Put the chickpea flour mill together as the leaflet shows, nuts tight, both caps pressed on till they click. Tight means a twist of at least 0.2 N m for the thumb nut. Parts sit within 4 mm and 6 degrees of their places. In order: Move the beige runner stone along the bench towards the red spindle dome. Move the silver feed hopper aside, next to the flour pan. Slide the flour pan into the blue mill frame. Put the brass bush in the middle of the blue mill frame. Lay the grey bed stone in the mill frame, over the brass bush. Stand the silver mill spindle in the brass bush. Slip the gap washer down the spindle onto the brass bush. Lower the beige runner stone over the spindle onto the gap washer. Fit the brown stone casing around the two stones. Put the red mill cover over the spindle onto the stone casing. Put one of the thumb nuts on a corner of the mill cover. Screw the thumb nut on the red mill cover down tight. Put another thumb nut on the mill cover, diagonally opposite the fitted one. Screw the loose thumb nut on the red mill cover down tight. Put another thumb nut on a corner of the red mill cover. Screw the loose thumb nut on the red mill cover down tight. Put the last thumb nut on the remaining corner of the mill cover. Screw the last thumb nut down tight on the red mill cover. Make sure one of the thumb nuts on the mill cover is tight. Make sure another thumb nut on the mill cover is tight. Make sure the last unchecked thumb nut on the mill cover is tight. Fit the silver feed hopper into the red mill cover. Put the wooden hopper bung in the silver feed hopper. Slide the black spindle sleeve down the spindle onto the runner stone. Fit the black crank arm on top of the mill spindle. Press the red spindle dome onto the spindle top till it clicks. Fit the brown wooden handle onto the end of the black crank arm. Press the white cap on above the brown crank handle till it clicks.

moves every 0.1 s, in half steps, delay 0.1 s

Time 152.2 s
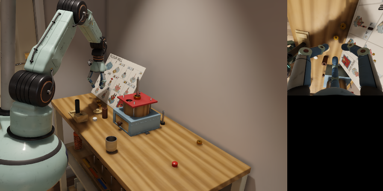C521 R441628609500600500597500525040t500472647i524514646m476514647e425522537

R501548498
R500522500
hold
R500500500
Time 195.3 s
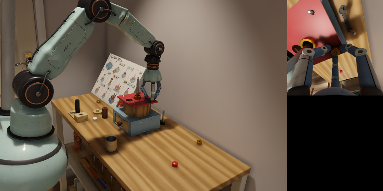C521 R515621552500600500595500470024t500481647i518510647m483510647e453515508

R500500500500384500500t500501500i495497500m500500499
R502500501500436500500t500501500i499499500m501500500
R500500500500528500500t500504498i494495497m509499497
R500502500500594500500t500510495i489491492m515494493
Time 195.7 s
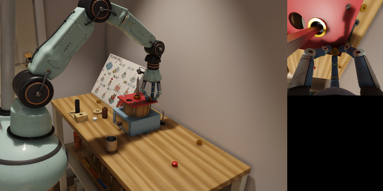C521 R515620552500600500595500531022t500481647i515511647m482509646e453516508

R500500500500616500500t500508496i490493494m512492494
R499500502500618500500t500507497i489496495m509491495
R500500503500616500500t500508497i486496494m508490495
R500498503500616500500t500510496i484496493m509489494
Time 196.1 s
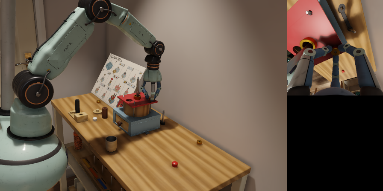C521 R515621551500600500584500446020t500482646i517507646m486511645e453516508

R500498500500618500500t500508496i486500494m508488494
R498498499500620500500t500506497i487503495m505486495
R498498499500620500500t500507496i485504494m506483494
R500500500500484500500t500504499i493500498m504494498
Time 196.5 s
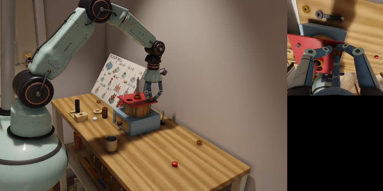C521 R516621552500600500513500401019t500483645i517503645m487513645e454516508

Rt500501500i500501500m501500500
Rt500498500i502501500m499502500
Rt500496500i504501500m498503500
hold
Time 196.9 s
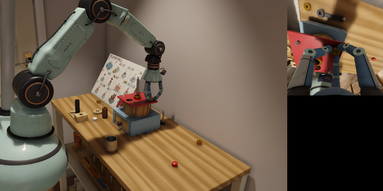C521 R515621552500600500531500405023t500482646i519505646m485514646e454516508

Rt500500499i500499500m501500500
Rt500494500i505505500m495501500
Ri504507501m494500500
Rt500494501m493500500
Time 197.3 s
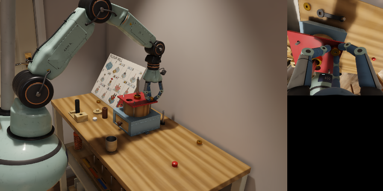C521 R515621552500600500530500405030t500477645i522507646m482515646e454516508

Rt500497501i502504501
Ri501502500
Ri500502500
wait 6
R500484500
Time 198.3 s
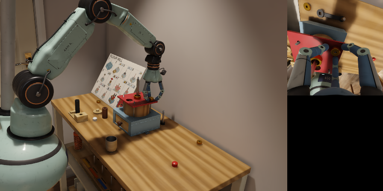C521 R515621552500600500530500405039t500472647i524514647m477514646e454516508

R500464500
R500430500
R499404502
R491386508500494500500
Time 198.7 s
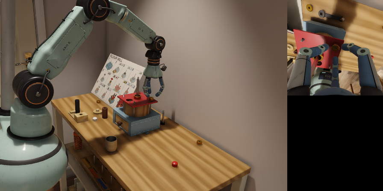C521 R516613552500600500530500405039t500472647i524514647m476515646e451513506

R478388518500486500500
R453414542499470502500
R429448566499452502500
R415478581500442500500
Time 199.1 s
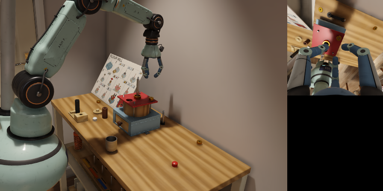C521 R512592555500600500538500407039t500472647i524514647m476515646e444508504

R408494586500438500500
R407500585499440502500
R407500585500440503500
R408500583502438501500
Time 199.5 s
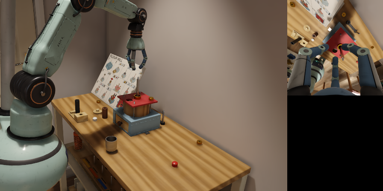C521 R491587575501600499577499436039t500472647i524514647m476515646e437507509

R410500584502438501500
R408502586502438501500
R408502586502440501500
R407502585502440501500
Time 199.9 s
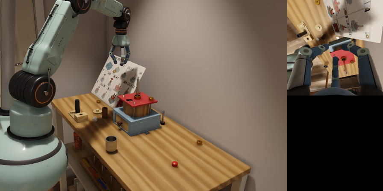C521 R471587593501600500597499478039t500472647i524514647m476515646e432509518

R408500583502440501500
R411502583500438500500
R412512581500440500500
R422544571502448501500
